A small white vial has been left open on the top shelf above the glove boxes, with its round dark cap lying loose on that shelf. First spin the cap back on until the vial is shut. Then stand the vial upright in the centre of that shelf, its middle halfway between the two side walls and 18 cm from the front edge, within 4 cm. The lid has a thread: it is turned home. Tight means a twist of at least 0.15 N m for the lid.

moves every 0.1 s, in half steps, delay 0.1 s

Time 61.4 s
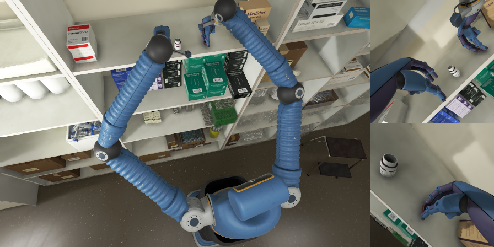C563 R530675457502600494469506595025t514523645i524563642m506564643r491536558e628689389 L482654422497591540507540409046t515489644i524428643m506428642r491468570e421704324

R504498498
R504502498
R504506498
R504506498t503517500
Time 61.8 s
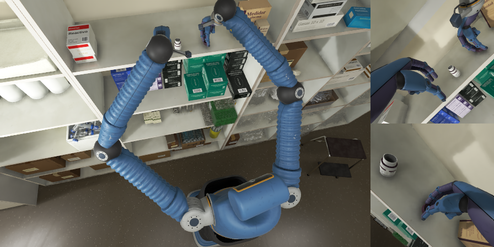C563 R530675457502600494469506595026t513523644i524562642m507564643r491536558e629690389 L482654422497591540507540409046t515489644i524428643m506428642r491468570e421704324

R505506496 L504496498
R505506496
R504496498
R504496498
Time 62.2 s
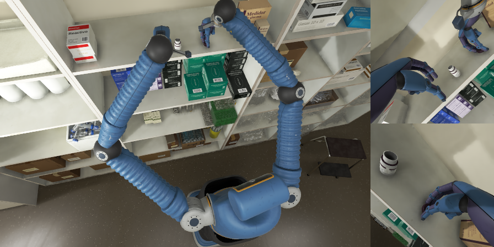C563 R530676457502600494469506595026t514523644i524562642m507564642r491536558e629690390 L482654422497591540507540409046t515489644i524428643m506428642r491468570e421704324

hold
hold
hold
hold
